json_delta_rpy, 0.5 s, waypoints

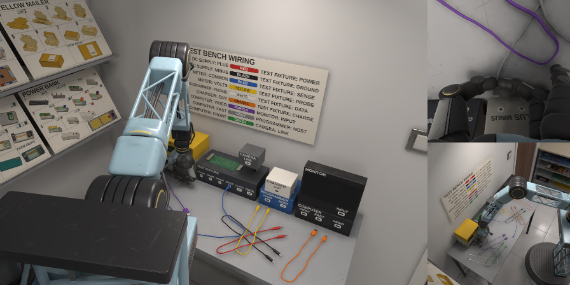R 802 81 13, 3 4 -100, 40 91 5, 0, tips 0 -15 157, 30 109 168, 0 7 159, -30 113 167. Base. Camera -403 -237 975, 85 12 -52, 15 -99 2

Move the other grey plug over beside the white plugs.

{"arm": {"position": {"x": 0.1, "y": 0.3, "z": 30.2}, "thumb": {"thumb_x": 0.0, "thumb_y": 1.9, "thumb_z": 0.0}, "index": {"index_x": 0.0, "index_y": -2.9, "index_z": 1.2}, "middle": {"middle_x": 0.0, "middle_y": -2.9, "middle_z": -1.3}, "ring": {"ring_x": 0.0, "ring_y": 0.1, "ring_z": -0.6}}}
